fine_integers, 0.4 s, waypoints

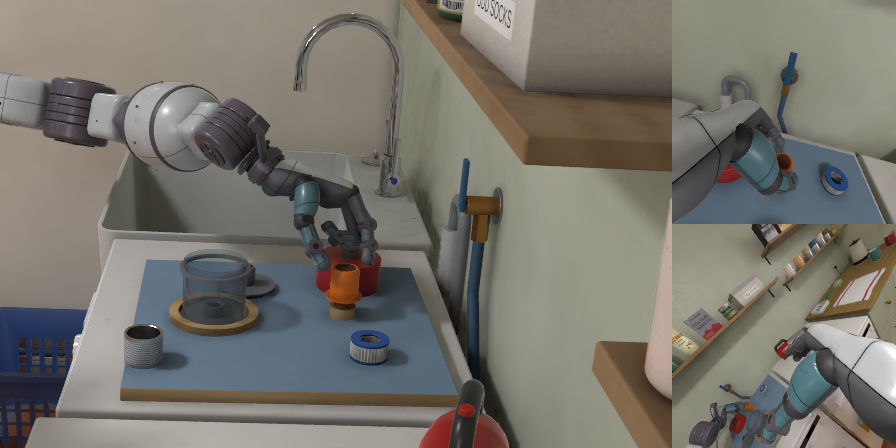R 481 -461 1226, 75 58 -32, 60 -80 -4, 119, tips 21 -14 152, 30 130 154, 6 130 155. L 1045 -162 964, 33 -61 -73, -88 -48 0, 32, tips 22 -22 154, 22 -95 155, 8 -54 93. Camera 1003 -1691 1561, 2 94 -34, 100 1 7
48130,-46123,122647,-21638,-6911,-15245,11900,2127,-1355,15192,2996,12956,15362,573,13024,15452,104493,-16172,96404,22434,-13352,8939,3209,2173,-2226,15364,2162,-9501,15495,824,-5450,9281

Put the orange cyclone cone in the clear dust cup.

48157,-46114,122645,-21637,-6912,-15243,11900,2124,-1353,15192,2996,12954,15362,572,13023,15453,104579,-16164,94971,22422,-13350,8955,2146,2106,-2952,15365,2184,-8594,15498,821,-5478,9342
